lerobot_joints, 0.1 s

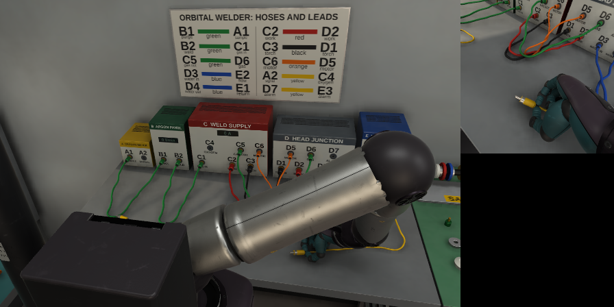R joints 77 62 33 102 22 36 -89, 397 -200 -2, -14 39 -91, 94 35 0, 0, tips 18 36 105, 19 54 107, 6 44 70, -10 40 62, -21 40 56. Torso joints 692. Base. Camera -327 -192 761, 83 21 -53, 21 -98 -5
{"j1.pos": 77.5, "j2.pos": 62.4, "j3.pos": 32.9, "j4.pos": 101.7, "j5.pos": 21.6, "j6.pos": 35.8, "j7.pos": -88.7, "grip.pos": 0, "thumb_x.pos": 18.0, "thumb_y.pos": 36.4, "thumb_z.pos": 105.4, "index_x.pos": 19.4, "index_y.pos": 54.2, "index_z.pos": 107.0, "middle_x.pos": 6.4, "middle_y.pos": 43.6, "middle_z.pos": 69.7, "ring_x.pos": -9.8, "ring_y.pos": 40.0, "ring_z.pos": 61.7, "little_x.pos": -20.8, "little_y.pos": 39.9, "little_z.pos": 55.6, "t1.pos": 691.9, "forward.pos": 0.0, "left.pos": 0.0, "turn_left.pos": 0.0}

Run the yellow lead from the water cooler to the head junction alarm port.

{"j1.pos": 77.9, "j2.pos": 59.6, "j3.pos": 33.6, "j4.pos": 102.8, "j5.pos": 22.0, "j6.pos": 37.2, "j7.pos": -87.4, "grip.pos": 0, "thumb_x.pos": 18.0, "thumb_y.pos": 38.3, "thumb_z.pos": 105.2, "index_x.pos": 19.4, "index_y.pos": 52.1, "index_z.pos": 106.9, "middle_x.pos": 6.4, "middle_y.pos": 43.6, "middle_z.pos": 66.7, "ring_x.pos": -9.9, "ring_y.pos": 39.9, "ring_z.pos": 59.7, "little_x.pos": -20.8, "little_y.pos": 39.6, "little_z.pos": 54.2, "t1.pos": 692.0, "forward.pos": 0.1, "left.pos": 0.0, "turn_left.pos": 0.0}
